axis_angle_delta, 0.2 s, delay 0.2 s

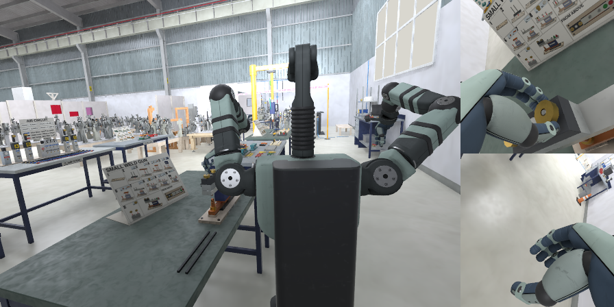R 507 -409 314, 1 -1 -100, 98 -20 1, 40, tips 12 13 104, 18 66 105, 4 66 105, -10 67 102. L 427 355 228, 0 0 -100, 7 -100 0, 22, tips 13 -22 104, 20 -57 105, 5 -56 105, -9 -36 46. Base. Camera -652 105 518, 97 15 -19, 14 -99 -6

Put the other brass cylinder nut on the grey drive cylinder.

right position: 0.0 0.0 0.0; rotation: -0.98 0.21 0.00 0.1; gripper: 4.1; thumb: 0.0 0.1 0.0; index: 0.0 0.0 0.0; middle: 0.0 0.0 0.0; ring: 0.0 0.0 0.0
left position: -0.1 0.0 -0.1; rotation: 0.00 0.00 -1.00 25.2; gripper: 0.7; thumb: 0.1 -1.4 -0.4; index: -0.1 0.8 -0.2; middle: 0.0 0.5 -0.1; ring: 0.0 0.0 0.0
